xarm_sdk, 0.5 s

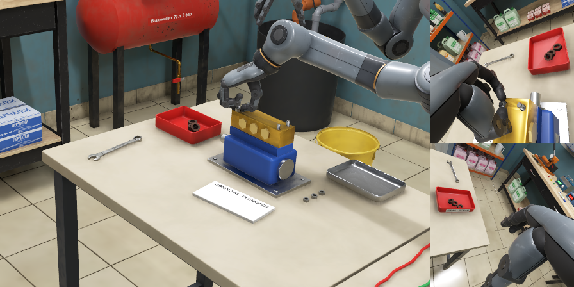R 480 -174 263, 0 0 -100, 100 0 0, 96, tips 17 -13 122, 29 106 123, 6 107 125, -18 107 121. L 589 189 140, -2 -1 -100, -99 17 1, 2, tips 17 -33 107, 25 -59 109, 6 -44 75, -13 -40 67. Base. Camera 634 1745 787, 0 -90 -43, -100 -3 5
right.set_servo_cartesian([479.7, -174.2, 263.1, -180.0, 0.0, 90.0])
right.set_gripper_position(850)
right.move_thumb(16.9, -12.7, 121.9)
right.move_index(29.1, 106.0, 123.5)
right.move_middle(5.6, 107.0, 124.6)
right.move_ring(-18.0, 106.8, 121.1)
left.set_servo_cartesian([589.2, 189.4, 140.2, 179.2, -0.9, -99.7])
left.set_gripper_position(22)
left.move_thumb(17.5, -32.6, 107.4)
left.move_index(25.1, -59.3, 109.1)
left.move_middle(5.6, -43.9, 75.1)
left.move_ring(-13.1, -40.0, 66.5)
base.move(0.0, 0.0, 0.0)

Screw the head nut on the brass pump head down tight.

right.set_servo_cartesian([479.9, -174.5, 262.9, -180.0, 0.0, 90.0])
left.set_servo_cartesian([589.4, 190.3, 140.0, 179.5, -0.3, -89.9])
left.set_gripper_position(0)
left.move_thumb(18.6, -43.1, 101.8)
left.move_index(23.8, -46.1, 102.0)
left.move_middle(5.6, -43.9, 72.1)
left.move_ring(-13.1, -40.0, 63.5)
base.move(0.0, 0.1, 0.0)
